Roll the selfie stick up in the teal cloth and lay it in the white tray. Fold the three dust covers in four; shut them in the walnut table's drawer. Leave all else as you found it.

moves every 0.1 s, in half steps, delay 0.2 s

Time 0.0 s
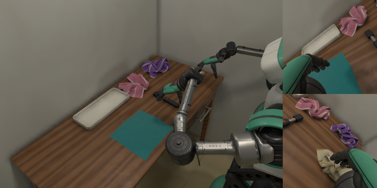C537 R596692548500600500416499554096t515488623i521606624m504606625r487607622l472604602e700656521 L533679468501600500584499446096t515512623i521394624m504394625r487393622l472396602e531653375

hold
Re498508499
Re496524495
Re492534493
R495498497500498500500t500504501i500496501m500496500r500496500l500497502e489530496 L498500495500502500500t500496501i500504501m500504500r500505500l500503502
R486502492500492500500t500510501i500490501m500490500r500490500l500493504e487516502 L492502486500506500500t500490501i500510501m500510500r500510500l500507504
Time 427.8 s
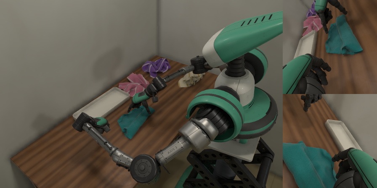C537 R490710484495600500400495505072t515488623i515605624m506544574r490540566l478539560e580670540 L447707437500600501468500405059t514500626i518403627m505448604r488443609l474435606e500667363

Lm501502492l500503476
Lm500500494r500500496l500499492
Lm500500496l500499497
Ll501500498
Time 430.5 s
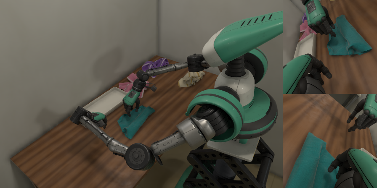C537 R481715487500600500432500426023t515520624i515573625m506544574r490540566l479539560e573665537 L443709447500600500458500409023t515480624i515427626m506456574r490460566l478461559e496668377

R502526501 L500500504
R502518501 L499500502
R500508500
hold
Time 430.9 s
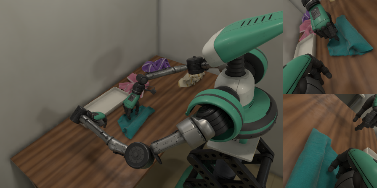C537 R481721487500600500434500425023t515521624i515573625m506544574r490540566l479539560e573668535 L443709449500600500458500409024t515480624i515427626m506456574r490460566l478461559e495668379

hold
hold
R505500498
R509500496
R511500492
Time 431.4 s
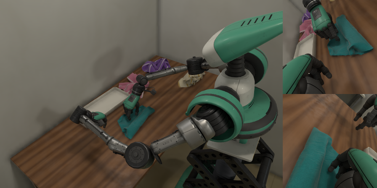C537 R481722487500600500434500425023t515521624i515573625m506544574r490540566l479539560e573668534 L443709449500600500458500409024t515480624i515427626m506456574r490460566l478461559e495668379

R512498491
R515498490
R516500493
R514500492
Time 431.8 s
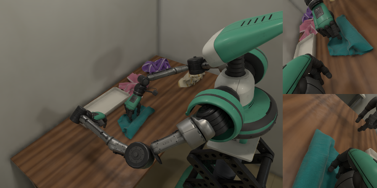C537 R483722485500600500434500425023t515521624i515573625m506544574r490540566l479539560e574668535 L443709448500600500458500409024t515480624i515427626m506456574r490460566l478461559e495668379

R515500490
R515500490
R514500492
R514500492e505494507
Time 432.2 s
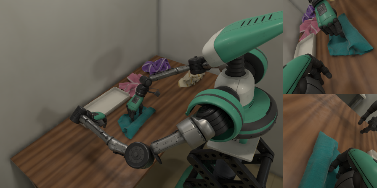C537 R487722483500600500434500425023t515521624i515573625m506544574r490540566l479539560e577669537 L443709448500600500458500409024t515480624i515427626m506456574r490460566l478461559e495668379

R515500490
R515498490
R515500490
R514500492
